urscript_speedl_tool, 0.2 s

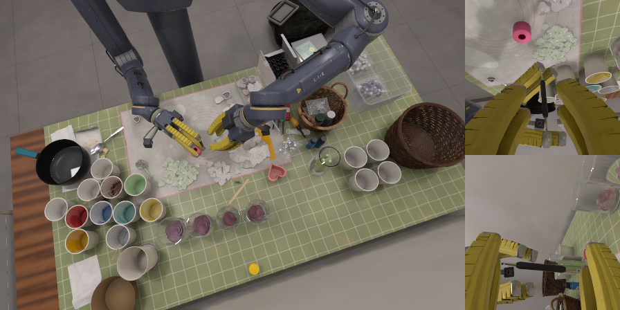R -130 728 243, 78 1 -63, 0 100 0, 85. L -73 708 260, -61 79 -8, 14 0 -99, 30. Camera 931, -3 96 29, 100 3 0

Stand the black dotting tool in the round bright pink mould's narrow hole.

speedl(in_tool([0.000, -0.002, 0.000, 0.00, 0.00, 0.00]), a=5) # right
rq_move(73) # right
speedl(in_tool([-0.056, 0.000, 0.079, 0.00, 0.00, 0.00]), a=5) # left
rq_move(186) # left
